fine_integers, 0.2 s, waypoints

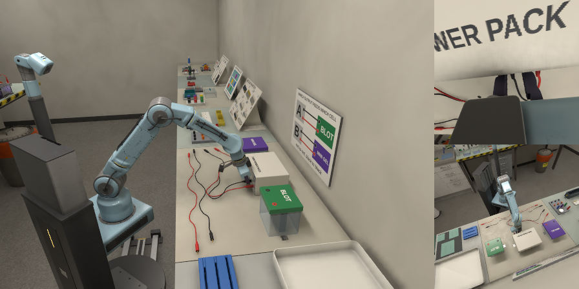R 438 -471 48, 23 -23 -94, -73 -68 -1, 22. Base. Camera -526 -983 749, 74 51 -44, 56 -83 -2
43791,-47109,4786,27329,-11872,4654,2178,0,0,0

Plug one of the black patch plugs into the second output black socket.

44141,-44512,6886,28220,-10121,4797,2178,-4,-8,2
